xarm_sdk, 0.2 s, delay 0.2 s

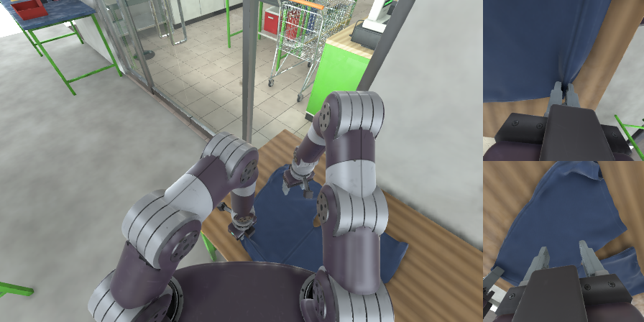R 459 -205 320, 9 -3 -100, 31 -95 6, 61. L 310 -4 231, 1 0 -100, -70 72 -1, 11. Base. Head 0 52. Camera 18 -1 1048, 62 0 -79, 0 -100 0
right.set_servo_cartesian([459.0, -204.7, 319.6, 176.8, -4.6, 18.4])
right.set_gripper_position(552)
left.set_servo_cartesian([310.0, -4.2, 231.1, -179.6, 0.6, -135.9])
left.set_gripper_position(99)
base.move(0.0, 0.0, 0.0)
head.move(-0.1, 51.7)

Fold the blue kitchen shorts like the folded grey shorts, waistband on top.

right.set_servo_cartesian([498.7, -209.2, 311.8, 177.0, -5.8, 3.1])
left.set_servo_cartesian([309.8, -4.1, 231.0, -179.7, 0.6, -135.7])
left.set_gripper_position(54)
